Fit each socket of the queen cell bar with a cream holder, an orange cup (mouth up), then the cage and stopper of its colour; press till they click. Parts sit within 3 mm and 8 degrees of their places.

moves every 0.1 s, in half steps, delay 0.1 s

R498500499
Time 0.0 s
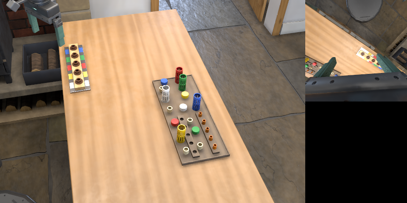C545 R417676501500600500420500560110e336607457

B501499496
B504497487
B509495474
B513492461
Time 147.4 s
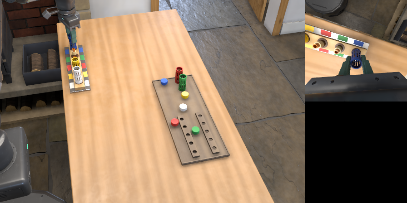C545 R413740586500600500440500580027e380633514

R501522498
R501528498
R501528498
hold
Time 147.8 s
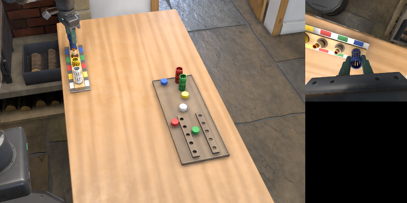C545 R413741586500600500440500580027e380634514

hold
R501514498499502502514
R501504498
R501502498
hold
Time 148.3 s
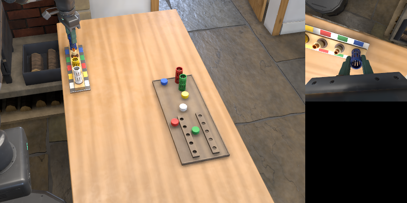C545 R413741586500600500441500581027e380634514

hold
hold
R499496497500500500500
hold
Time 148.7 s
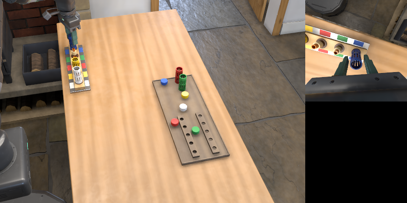C545 R413741586500600500441500581041e380634514

hold
hold
R501480498
R501458496
R504434495
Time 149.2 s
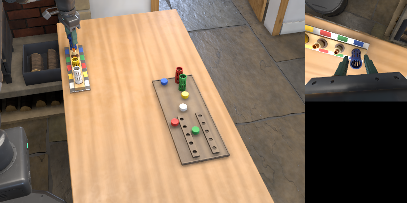C545 R413740586500600500441500581041e380633513

R515426492500498500500
R548442479500494500500
R580470464500490500500
R597488457500490500500
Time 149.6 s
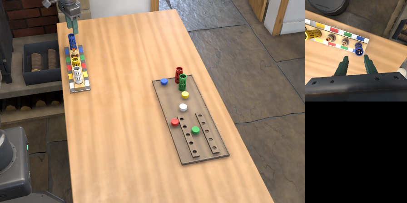C545 R418726584500600500439500579041e382629508

R600496456500490500500
R599500457500490500500
R599502457500490500500
R599504457499490497500
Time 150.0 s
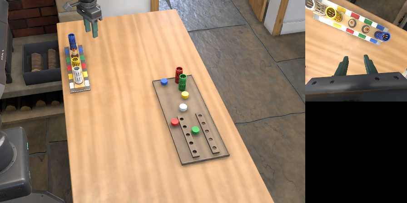C545 R440725574499600500433499574041e392629504

R599504457501490498500
R597506457500488500500
R598506455500488500500
R597506457501490498500
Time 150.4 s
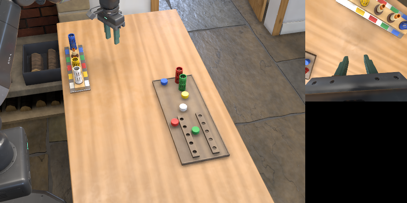C545 R462726565499600500427499568041e403632503

R597506457501490498500
R597506457500490500500
R597508457500490500500
R597508457499490497500
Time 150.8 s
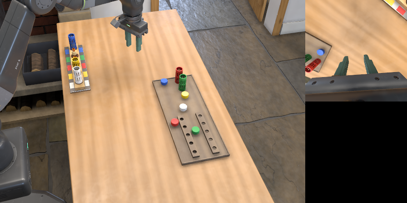C545 R483728556499600500422499562041e415638501

R597508457499490497500
R597508457501490498500
R597510457500490500500
R590512459500490500500
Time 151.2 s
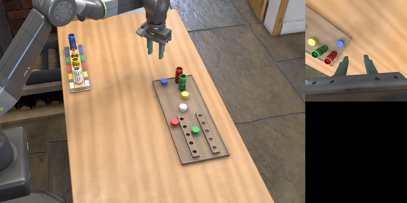C545 R505730546500600500417500556041e428647500

R582514465501492498500
R563512471501494498500
R543512478500496500500
R521508488
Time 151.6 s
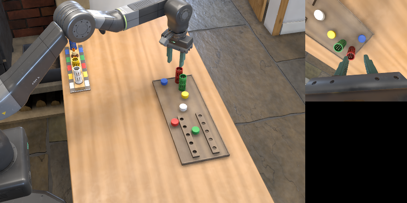C545 R523733539500600500414500551041e441660499

R506502495501498498500
hold
hold
R499498497
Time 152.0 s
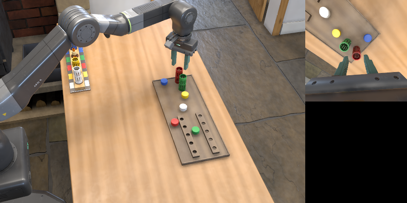C545 R526734537500600500413500549041e443663498

hold
R499516497
R498550499
R498560499
R498538499
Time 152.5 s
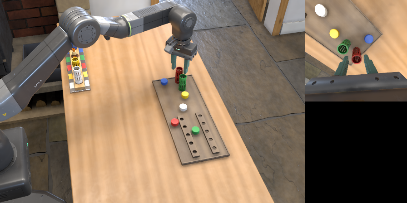C545 R526741537500600500413500549041e443664499

R497512497
hold
R499498497
R499498497500500500460
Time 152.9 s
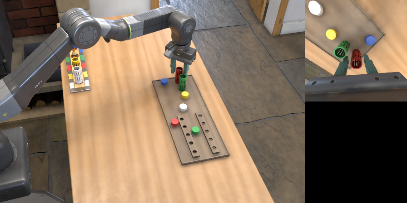C545 R526745537500600500413500549041e444665499

hold
hold
hold
hold
hold
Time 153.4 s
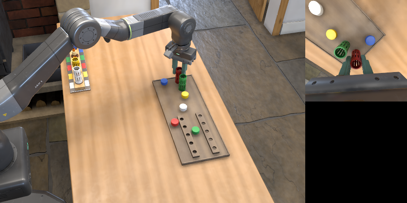C545 R526745537500600500413500549026e444666499

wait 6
R494480498
R487460500
R460452507
R432456510
R410460514
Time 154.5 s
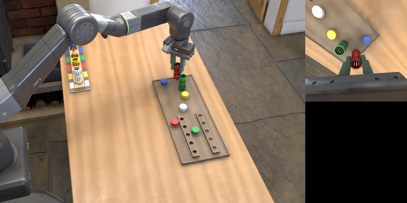C545 R522738538500600500413500549026e440660499

R399470517
R394478517
R392484517
R392486517
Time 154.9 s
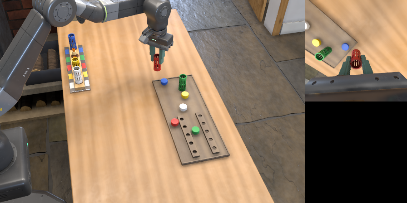C545 R501732542501600500413501549026e425643497

R392488517
R392490517
R394492517
R394492517
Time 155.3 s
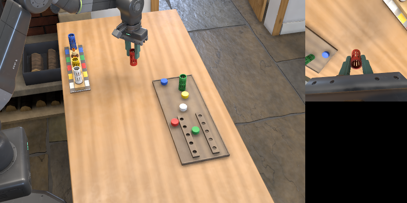C545 R478729547501600500413501549026e411631496

R392492517
R392494517
R392494517
R392494517
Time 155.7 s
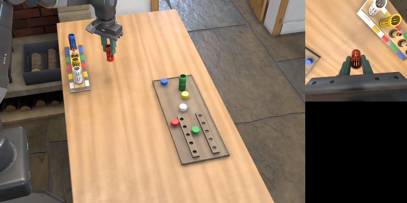C545 R454728552501600500413501549026e397624494

R394496517
R400498517
R410500514
R427504511
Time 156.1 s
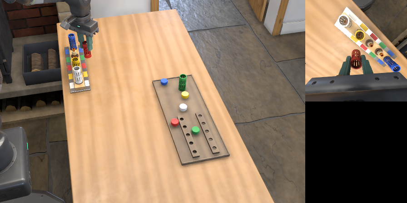C545 R431728556501600500413501549026e386620492

R450508507
R474506502
hold
hold
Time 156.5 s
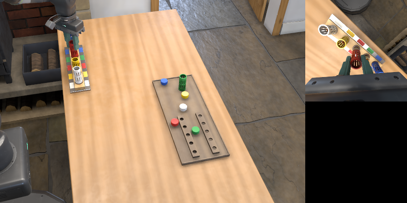C545 R420729558500600500413501549026e381619492

hold
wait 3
R501500498
hold
hold
